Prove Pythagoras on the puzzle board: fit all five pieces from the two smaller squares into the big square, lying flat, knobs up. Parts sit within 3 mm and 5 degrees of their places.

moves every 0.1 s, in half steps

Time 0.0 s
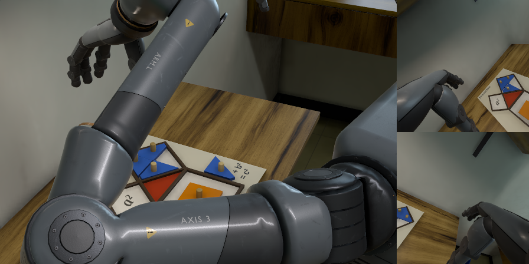C534 R518610544500600501423500564096t517487622i529606624m506607625r482607621e621597535 L465611454500600499577499436096t517513622i529394623m506393625r482393621e464603359

hold
hold
Lr501511501
Lr504542495
Lr505563468
Lr503550450
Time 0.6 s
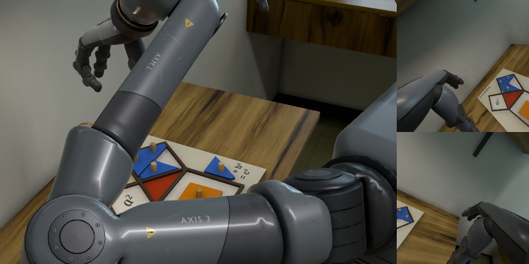C534 R518610544500600501423500564096t517487622i529606624m506607625r482607621e621597535 L465611454500600499577499436096t517513622i529394623m506393625r487450602e464603359

Lr501523458
hold
Lr500501493
Lm500501500r500499495
L504502502t500494502i499506501m500506500
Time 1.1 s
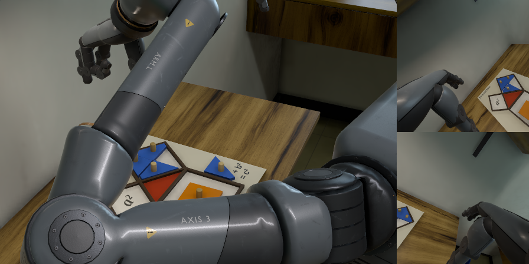C534 R518610544500600501423500564096t517487622i529606624m506607625r482607621e621597535 L465611454500600499577499436096t517513622i529394624m506394625r487460568e464603359

L510506507500502500500t500489502i499511501m500512500
L519518513500506500500t500488501i499511500m500512500
L528534519500508500500t500488500i499512500m500512500
L535550524500508500500t500490500i499512500m500512500
L536562526500508500500t500488500i499513500m500512500
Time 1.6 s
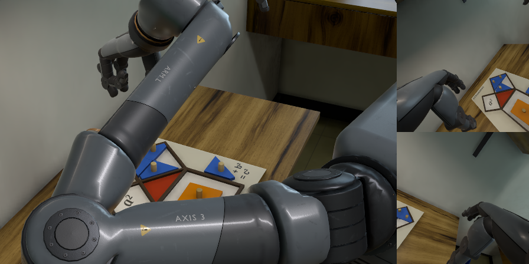C534 R518610544500600501423500564096t517487622i529606624m506607625r482607621e621597535 L472620459500600499573499432064t517495624i527415625m506413625r487460567e463606362

L533568526500510500500t500487500i499512500m500512500
L528568522502508499500t500489500i499512500m500512500
Re500502500 L530568521500508500500t500490500i499512500m500512500e491586536
L526566519501508502500t500491500i499510500m500512500e500662572
L522566516500506500500t500490500i500505500m500505500e523684580
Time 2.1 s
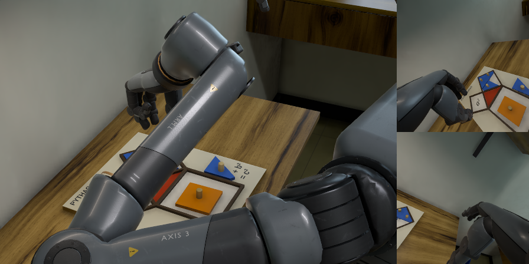C534 R518610544500600501423500564096t517487622i529606624m506607625r482607621e621598535 L480638465500600500567500426029t517478624i525433625m506432625r487460567e461627371

L520566515500504500500t500500499e538648554
L524574517500504500500t501490497i499507498m500506498r500500498e540602525
L528586519500506500500t500497500i500501500m500502500r500500499e532566499
L523574515500506500500t500492499i500503499m500503499r500500499e521536488
L514550510500504500500t499503501i500498501m500499501r500500501
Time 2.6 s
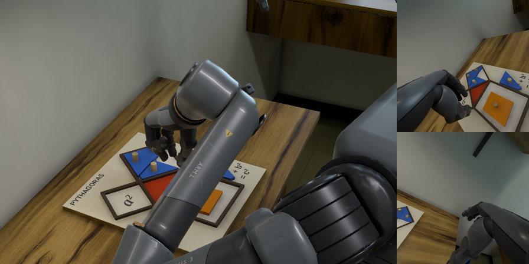C534 R518610544500600501423500564096t517487622i529606624m506607625r482607621e621597535 L486657469500600500564500423017t517470623i525437624m506436624r487460566e470653377

L506526505t499500500i500500501m500501500
Lt500502501i500498501m500499501
hold
Lm500499500
hold
L504502502
L508504504
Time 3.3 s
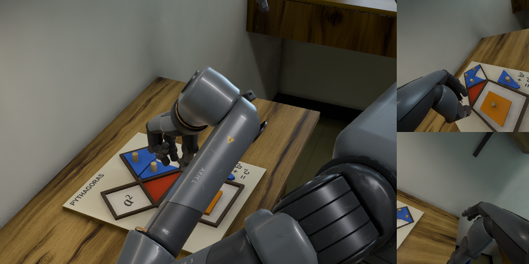C534 R518610544500600501423500564096t517487622i529606624m506607625r482607621e621597535 L487660470500600500564500423021t517472624i525434625m506435624r487460567e471654377

L516522508
L522544514
L527552517
L530548518
L529538516501502502500
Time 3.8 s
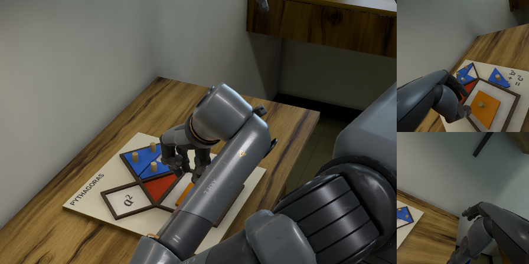C534 R518610544500600501423500564096t517487622i529606624m506607625r482607621e621597535 L493670473500600500564500423021t517472624i525434625m506435624r487460567e473658379

L524528513
L516520508500500500500
L509514506
L505508504
hold
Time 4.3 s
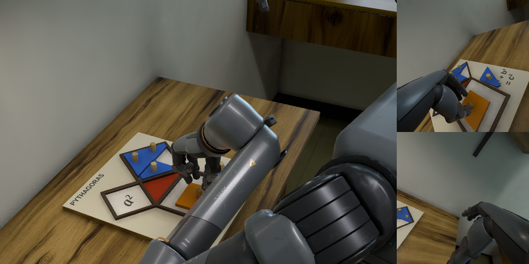C534 R518610544500600501423500564096t517487622i529606624m506607625r482607621e621597535 L497675476500600500563500423021t517472624i525434625m506435624r487460567e474660381

L502502499
hold
hold
L500506500
L500512497
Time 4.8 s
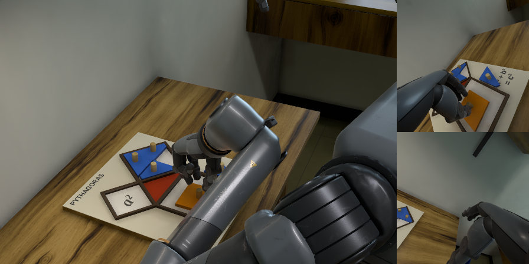C534 R518610544500600501423500564096t517487622i529606624m506607625r482607621e621597535 L498676476500600500563500423021t517472624i525434625m506435624r487460567e475660380

L500518497
L500522497t500497500i500504500m500502500
L499518498t500495500i499506500m500505500
L500514500t500495500i499506500
L500508500t500495500i499506500m500505500
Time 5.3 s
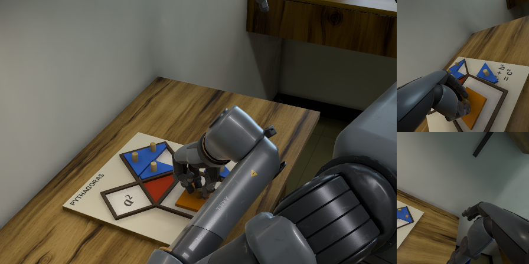C534 R518610544500600501423500564096t517487622i529606624m506607625r482607621e621597535 L498681475500600500563500423012t517468624i525440625m506439624r487460567e475661378

L500504500t500495500i499506500m500505500
Lt500495500i499507499m500505500
Lt500501500i500502499m500505500
Lm500505500
Lt500494498i500504499m500501499
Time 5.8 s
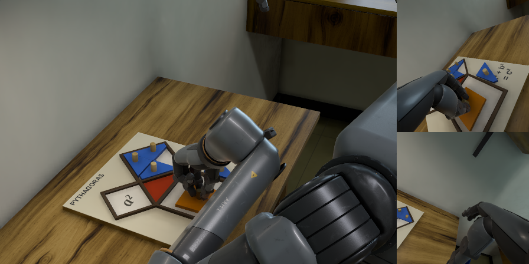C534 R518610544500600501423500564096t517487622i529606624m506607625r482607621e621597535 L498681475500600500563500423006t517467624i524444625m506445625r487460567e476661378

Lt501488497i499506499m500501499r500500498
L500500500t501487496m500501498r500500497
L500498500t501489497i499506498m500503498r500500497
L500492500r500500497
L500482500r500500497
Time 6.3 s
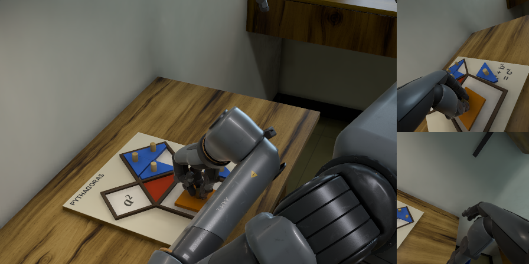C534 R518610544500600501423500564096t517487622i529606624m506607625r482607621e621597535 L498680475500600500563500423003t516464624i524444625m506444624r487460563e475661378

L500472500500502500500
L500470500500506500500r500500497
L501480502500514500500
L500492503500524500500
L501498504500530500500r500499498e488482479
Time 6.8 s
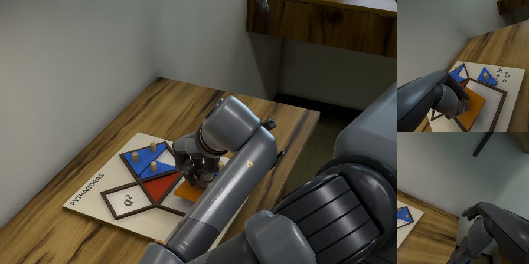C534 R518610545500600501423500564096t517487622i529606624m506607625r482607621e621597535 L498675476500600500555500416003t516464624i524444625m506444624r487460559e474659378

L502500503500534500500
L500500503500536500500
L500500503500536500500t502491497r500499498
L501500504500536500500
L501498504500534500500
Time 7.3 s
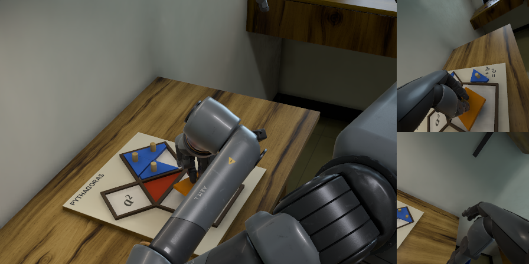C534 R518610544500600501423500564096t517487622i529606624m506607625r482607621e621597535 L498675477500600500524500403003t517464623i524444625m506444624r487458557e471654373

L501500504500534500500
L501500504502530499500t502490497i499507497m500504498r500499500
L501500502502522499500t502489497i499508497
L500502500500514500500m500505498
L500508500500508500500
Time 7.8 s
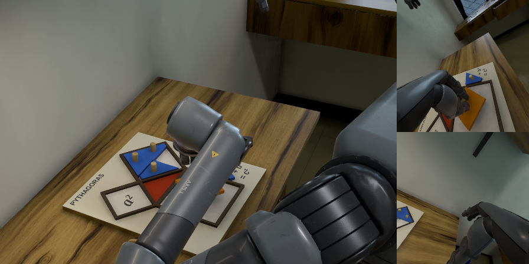C534 R518610544500600501423500564096t517487622i529606624m506607625r482607621e621597535 L498675478500600500500500400003t517464624i524444625m506444624r486457556e470652371

L500512500
L500510500
Lt502491498i499507498m500503499
L500502500
hold
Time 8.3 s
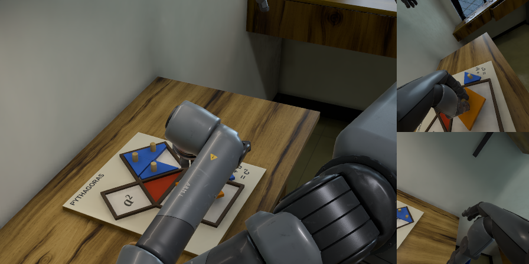C534 R518610544500600501423500564096t517487622i529606624m506607625r482607621e621597535 L498677478500600500499500400003t517464624i524444626m506444625r486457556e470652370

hold
hold
hold
L502500499500502497500
L502502499501502494500
L502504499t501490497m500504498
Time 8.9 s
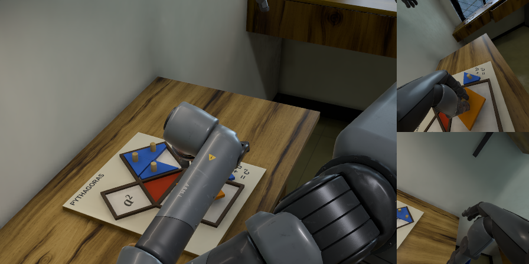C534 R518610544500600501423500564096t517487622i529606624m506607625r482607621e621597535 L498678478502600500498500400003t517464624i524444626m506444625r486457556e470652369

L500506500500500497500
L500510500
L500510500
L502508499
L500508500t501493498i500505498m500503499
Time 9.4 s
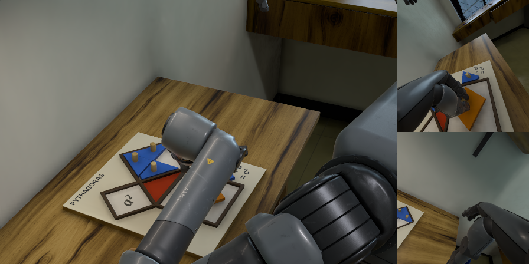C534 R518610544500600501423500564096t517487622i529606624m506607625r482607621e621597535 L499680478503600501498501400003t517464624i524444626m506444624r486457556e471653369

L500506500t500498499i500502499m500501499
L500504500t500501500i500499500m500499500
Lt500501500i500499500
Lt500501500i500498500m500498500
Lt500502500i500498500m500497500
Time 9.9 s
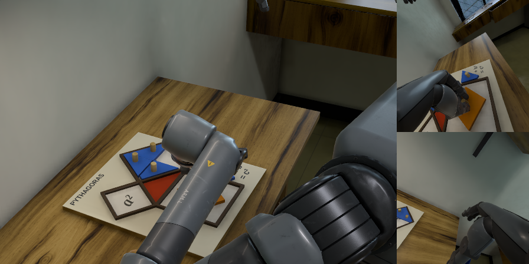C534 R518610544500600501423500564096t517487622i529606624m506607625r482607621e621597535 L498681478503600501498501400007t516466624i524443626m506443625r486457556e471654368

Lt500505500i501493500m500494500r500501502
Lt500507499i501491499m500491500r500501505
L500496500t500505499i501493499m500494500r500501505
L500488500t500502500i500497500r500501505
L500480500r500501505
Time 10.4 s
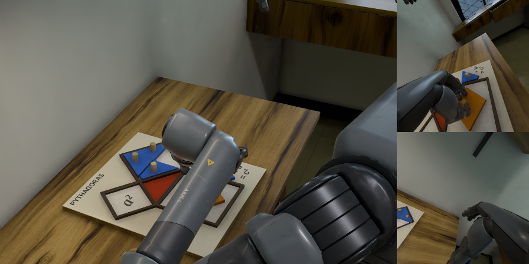C534 R518610544500600501423500564096t517487622i529606624m506607625r482607621e621597535 L499680478503600501498501400022t516472623i525434625m506434625r487459562e471653369

L497470502i500501500r500501504
L488464511500496500500r500501503
L467468529498486501500
L447478546498476501500
L432490556500470503500
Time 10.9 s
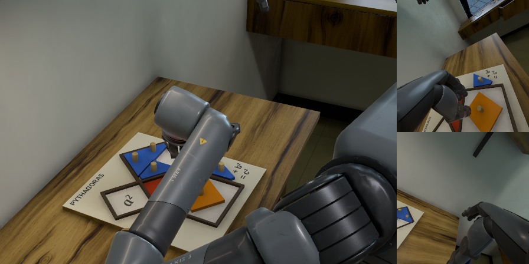C534 R518610544500600501423500564096t517487622i529606624m506607625r482607621e621597535 L492672483503600500508500400021t516472624i525434625m506434625r487460566e468650375

L427498560500468503500
L425500561500468503500
L425500561501468502500
L429504558501468502500
L437508553500472503500
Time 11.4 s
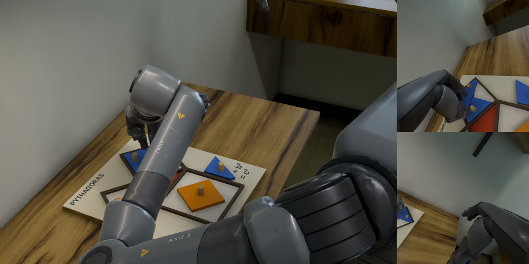C534 R518610544500600501423500564096t517487622i529606624m506607625r482607621e621597535 L472672500502600500537499407021t516472624i525435625m506434625r487460566e468649390

L454510538501480504500
L472510523502488503500
L487508509501494502500
hold
L500502500
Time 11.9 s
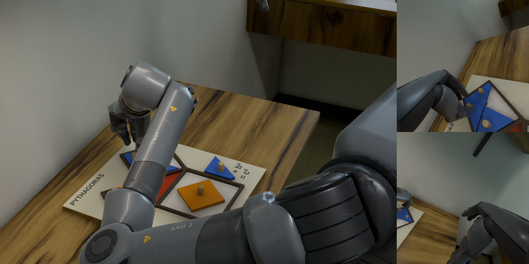C534 R518610544500600501423500564096t517487622i529606624m506607625r482607621e621597535 L464674506500600500547500412021t516472624i525435625m506434625r487460566e469649396

hold
hold
hold
L499500498
L498502497
L498508497
